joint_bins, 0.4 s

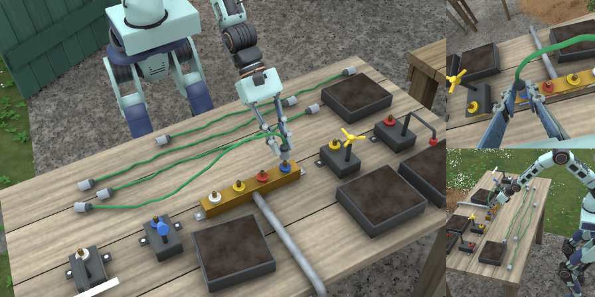R joints -22 43 -14 97 9 -2 8, 734 102 115, 69 1 -72, -2 -100 -3, 23. Torso joints 362. Base. Camera 1409 -306 900, -66 25 -71, 43 90 -9

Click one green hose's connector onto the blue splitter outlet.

127 129 128 129 126 124 126 2 128 128 128 128
